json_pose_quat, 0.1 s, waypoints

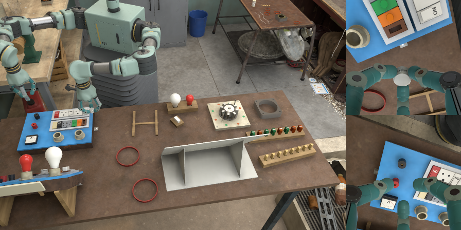R 566 -203 1007, 1 0 -100, -32 95 0, 32, tips 0 -24 147, 21 12 146, -21 12 146. L 492 96 956, -1 0 -100, -80 -60 1, 19, tips 0 16 146, 16 -9 146, -16 -10 146. Base. Camera 1208 791 1903, -64 -24 -73, -36 93 1
{"right": {"position": [0.566, -0.203, 1.007], "rotation": [0.004, -0.162, 0.987, 0.000], "gripper": 0.032, "thumb": [0.000, -0.024, 0.147], "index": [0.021, 0.012, 0.146], "middle": [-0.021, 0.012, 0.146]}, "left": {"position": [0.492, 0.096, 0.956], "rotation": [0.000, 0.893, -0.449, -0.006], "gripper": 0.019, "thumb": [0.000, 0.016, 0.146], "index": [0.016, -0.009, 0.146], "middle": [-0.016, -0.010, 0.146]}, "base": [0.000, 0.000, 0.000]}

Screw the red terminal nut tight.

{"right": {"position": [0.444, -0.265, 1.008], "rotation": [-0.001, -0.321, 0.947, 0.000], "gripper": 0.033, "index": [0.021, 0.011, 0.146], "middle": [-0.020, 0.014, 0.146]}, "left": {"position": [0.548, -0.015, 0.924], "rotation": [0.001, 0.893, -0.450, -0.002], "gripper": 0.005, "thumb": [0.001, 0.006, 0.141], "index": [0.002, -0.002, 0.139], "middle": [-0.004, -0.004, 0.140]}}
